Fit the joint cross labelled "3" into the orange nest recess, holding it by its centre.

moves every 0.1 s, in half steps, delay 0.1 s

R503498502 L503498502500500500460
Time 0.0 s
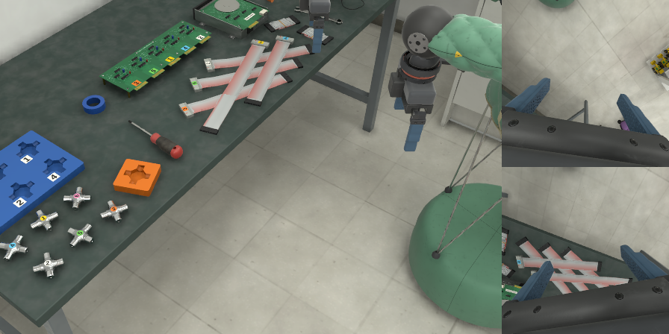C547 R541717570500600500498500400110e584680688 L575696462500600500498500400110e682638395

L503514483501502503460
L501540454500502504460
L500564428501504505460
L501572418500504507475
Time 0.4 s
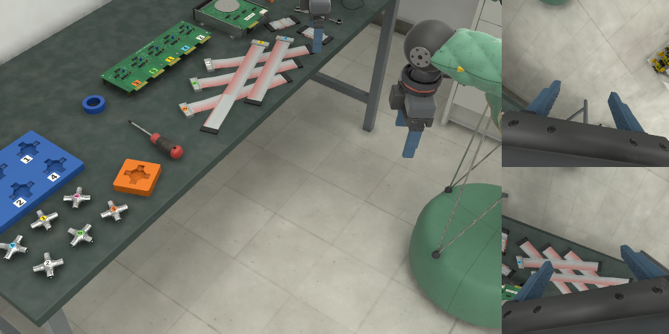C547 R542717570500600500498500400110e584680687 L575702456498600500497500400067e684643391

R501496503 L501574415500504507500
L500572419500504507500
L501570422499504506500
L501566427499504506500
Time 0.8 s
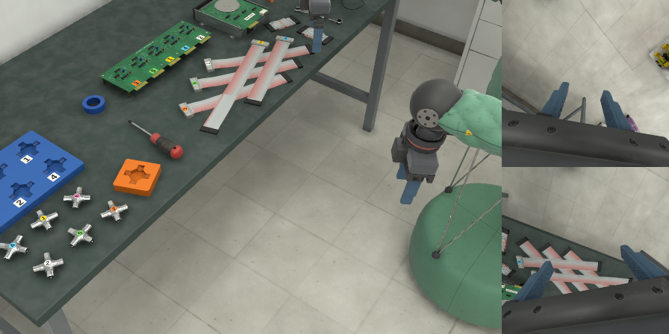C547 R542716570500600500498500400110e584680688 L574719438493600502494502400053e689665379

L502562429499504506500e523572476
L502560432500504504500e526544487
L502556432499504506500e528518495
L494562430499504506500
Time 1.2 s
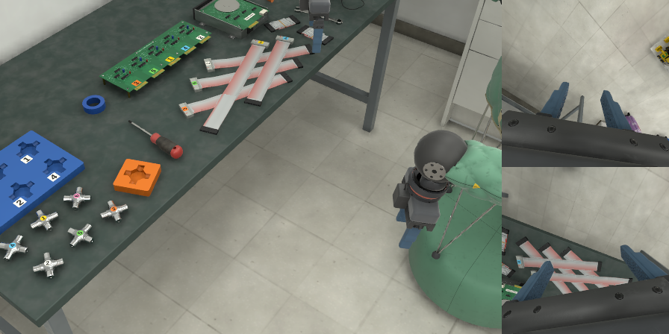C547 R542717570500600500498500400110e584680688 L574734422489599503490502401053e698682373

L485568426500504507500
L459568439500504507500
L432558458499504506500
L431538483500504504500
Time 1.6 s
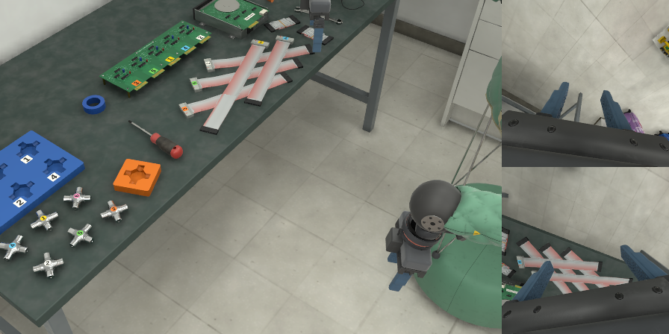C547 R542716570500600500498500400110e584680688 L568747409485599504487502401053e699684373

L448516502500502504500
R504496505 L463496511e435670492
L469494514500500504500
R503496502 L466498515e427654514
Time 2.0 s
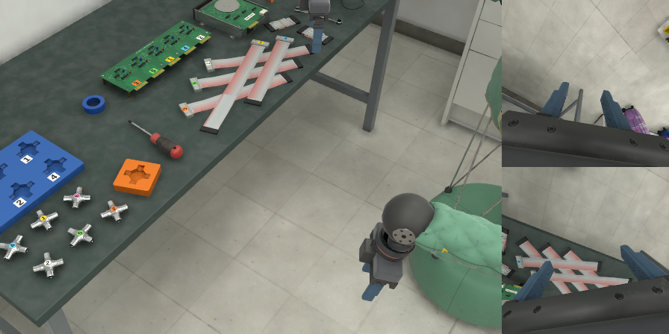C547 R541716570500600500498500400110e584680688 L556751409482598504486502401053e687710370

L459500515499502502500e422626519
L442494524500502504500e403620532
L426488536501502505500e385616542
R502496504 L414486545501504505500
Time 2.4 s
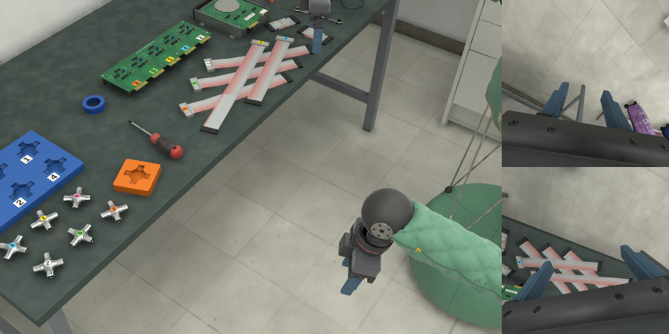C547 R541716570500600500498500400110e584680688 L545751413480598505484502401053e673735373

L405484549499504506500
L401482551499504509500
L398484552500504507500
L398484549500504507500e394512556
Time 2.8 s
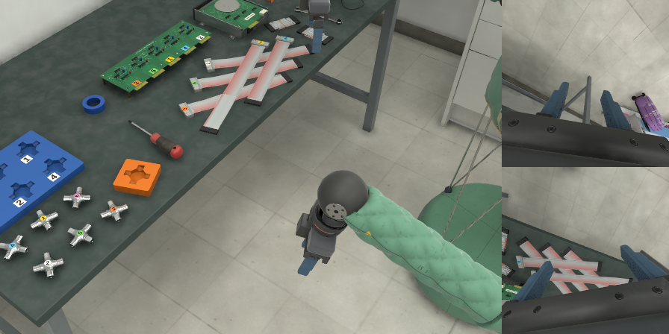C547 R541717570500600500498500400110e584680688 L525748423476597507481502402053e648751384

L397484551499504509500e401492551
L398482549499504509500e405494556
L400484549502504508500
L399484548502504508500
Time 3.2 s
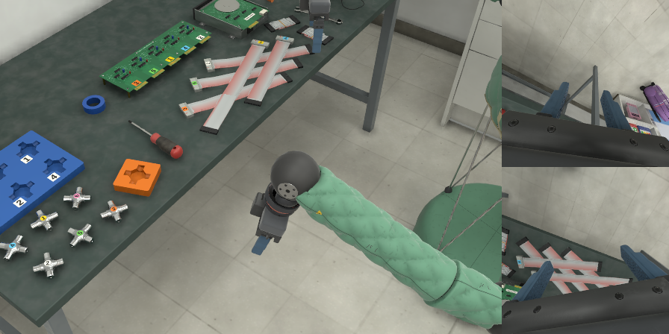C547 R542716570500600500498500400110e584680688 L502745433472596508478502403053e627751395

L398486549499504509500
L398486549499504509500
L398484549502504508500
L399484548502504508500
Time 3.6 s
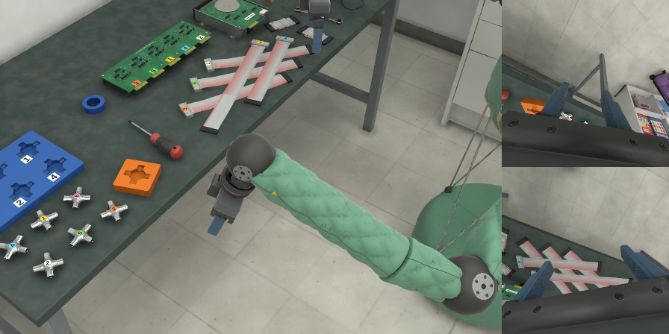C547 R541717570500600500498500400110e584680688 L480743443468594510475501403053e608750409

L396486548499504509500
L400486546499504509500
L399484548501504510500
L402486545501504510500
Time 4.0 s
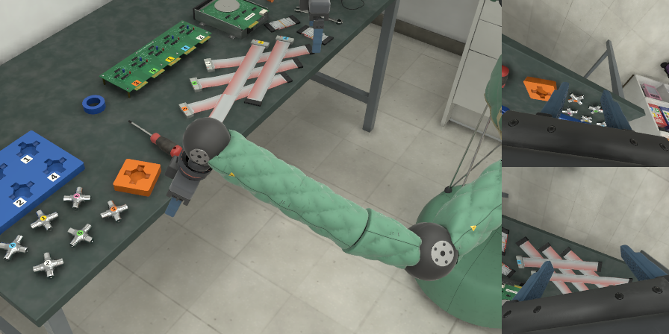C547 R541717570500600500498500400110e584680688 L455740455463592512471501404053e588742429

L408486544501504510500
L437490528
L475496511
hold
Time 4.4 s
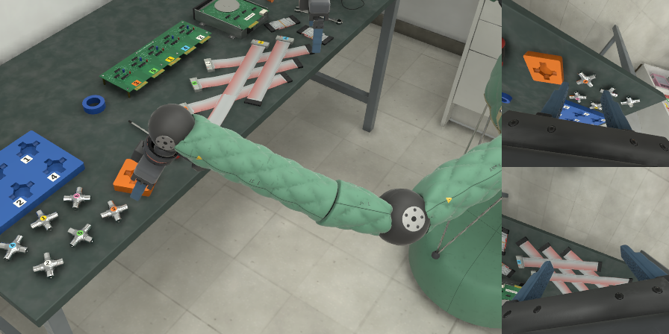C547 R541717570500600500498500400110e584680687 L441738462460591513469500405053e580736441

L503498495
hold
L484512507
L458536513499500497500
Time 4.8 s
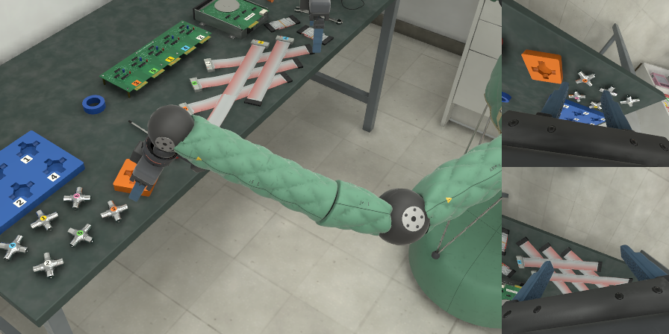C547 R542716570500600500498500400110e585680688 L439739461460591513469500405053e579736442

L438556520498500496500
R501498503 L431560520498498496500
L442564517498498496500
L459558515498498496500
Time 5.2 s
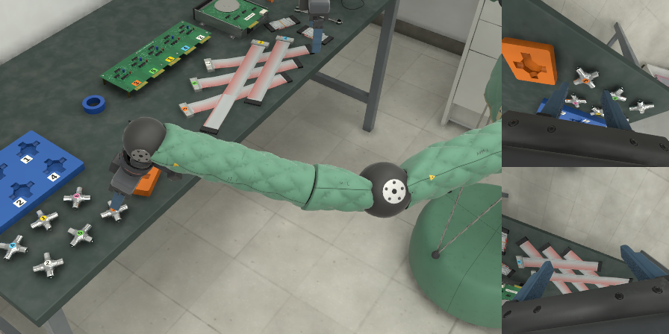C547 R541717570500600500498500400110e584680688 L425753465463592512469501405053e570728460

R504496500 L479542509
L497518505
hold
hold
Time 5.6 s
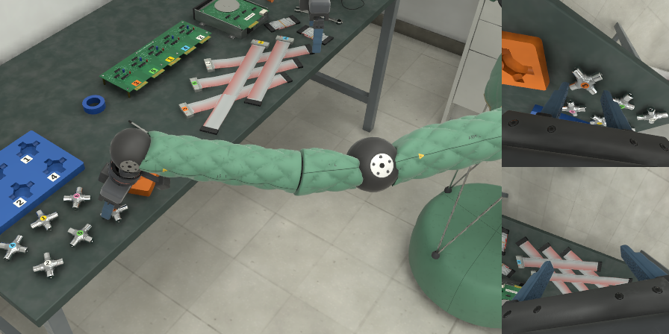C547 R542717570500600500498500400110e584680687 L422759465464593512470500405053e568725467

R502498501
L507506504
L509524505500498500500
L509532505500496500500
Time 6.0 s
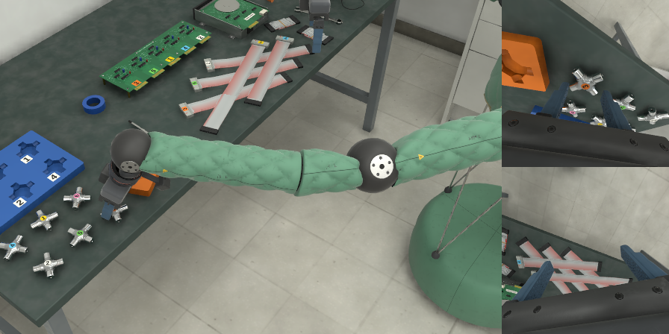C547 R542717570500600500498500400110e584680687 L421760466464593511470500405053e568725467

R503496502 L510524503
R502496504 L510510503
L508502502500500500500
hold
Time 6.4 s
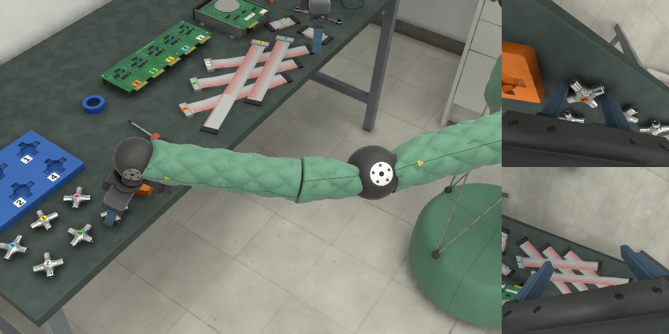C547 R541716570500600500498500400110e584680688 L422766466464593511471500404053e568729467

hold
L510496503500500500460
L510496503500500500460
L508496502500500500460
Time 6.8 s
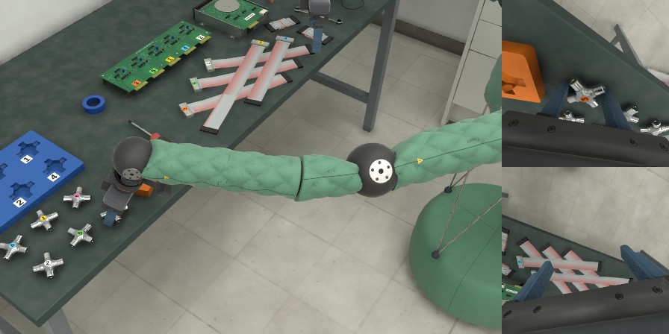C547 R541717570500600500498500400110e584680688 L422766466464593511471500404046e568729467

L508496502500500500460
L510496503500500500490
L510496503500500500490
L508496502500500500490
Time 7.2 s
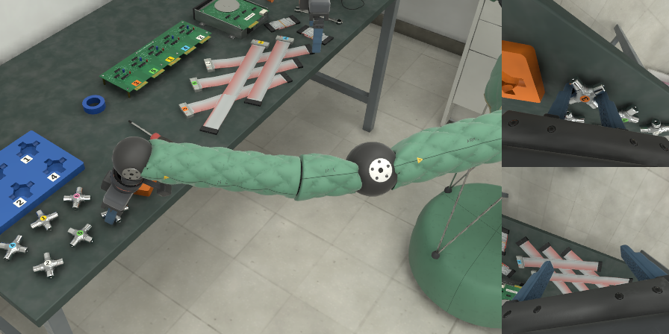C547 R541717570500600500498500400110e584680688 L422766466465593511471500404041e568728467

hold
hold
L511496502501500503500
hold
